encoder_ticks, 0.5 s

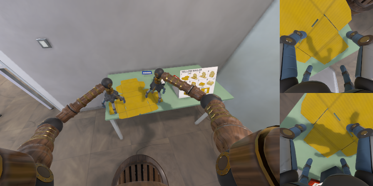R joints 39 62 -85 83 62 -91 29, 749 -208 52, 0 -1 -100, 97 23 0, 174, tips 0 -97 179, 97 0 179, 0 97 179, -97 0 179. L joints 50 53 -86 102 54 -100 60, 651 212 52, 0 0 -100, -97 -22 0, 173, tips 0 96 179, 96 0 179, 0 -97 179, -96 0 179. Torso joints 374. Base. Camera 116 -5 816, 66 -4 -75, -6 -100 0
2492,2758,1082,2996,2750,1007,2381,174,0,-97,179,97,0,179,0,97,179,-97,0,179,2618,2654,1069,3211,2663,906,2734,173,0,96,179,96,0,179,0,-97,179,-96,0,179,374,0,0,2048

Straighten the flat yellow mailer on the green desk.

2489,2733,1070,2966,2727,1035,2370,174,0,-97,179,97,0,179,0,97,179,-97,0,179,2619,2637,1044,3179,2639,943,2720,173,0,97,179,97,0,179,0,-97,179,-97,0,179,376,0,0,2048
